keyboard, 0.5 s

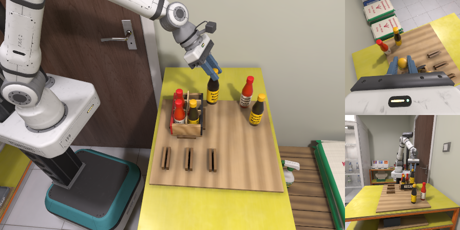R 105 529 608, 57 78 -27, -41 -1 -91, 24. Base. Camera 1600, -6 77 64, 100 7 0

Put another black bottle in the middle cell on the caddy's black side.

> a59 r31 s15 e1 x24
